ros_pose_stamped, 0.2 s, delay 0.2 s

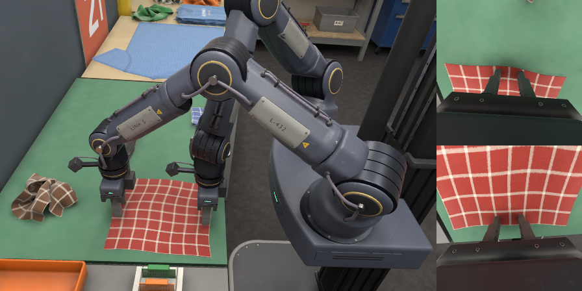R 352 66 754, 0 0 -100, 0 -100 0, 35. L 576 51 754, 0 0 -100, -1 -100 0, 33. Base. Camera 381 661 1443, -6 -79 -61, -100 2 7
right_pose: {position: {x: 0.3521, y: 0.0656, z: 0.7536}, orientation: {x: -1.000, y: 0.000, z: 0.002, w: 0.002}}
right_gripper: {position: 0.0354}
left_pose: {position: {x: 0.5759, y: 0.0509, z: 0.7536}, orientation: {x: 1.000, y: -0.005, z: 0.000, w: 0.000}}
left_gripper: {position: 0.0334}
base: {forward: 0.0000, left: 0.0000, turn_left: 0.000}

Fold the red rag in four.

right_pose: {position: {x: 0.3519, y: 0.0650, z: 0.7512}, orientation: {x: -1.000, y: 0.000, z: 0.002, w: 0.001}}
right_gripper: {position: 0.0158}
left_pose: {position: {x: 0.5758, y: 0.0510, z: 0.7519}, orientation: {x: 1.000, y: -0.005, z: -0.001, w: 0.000}}
left_gripper: {position: 0.0141}
base: {forward: 0.0001, left: 0.0002, turn_left: 0.000}
